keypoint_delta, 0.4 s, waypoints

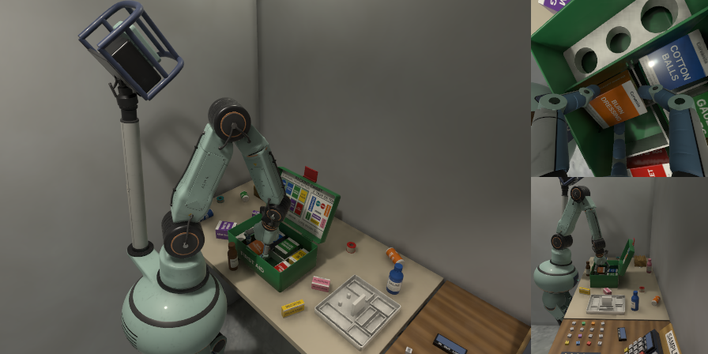R -36 897 984, -27 92 28, 91 34 -24, 62, tips 0 -40 146, 32 19 146, -35 20 146. Base. Camera 962, -1 51 86, 100 1 0

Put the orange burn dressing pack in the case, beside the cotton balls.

R499499500506502498499498501t500499500i501501500m499501500 B500500500
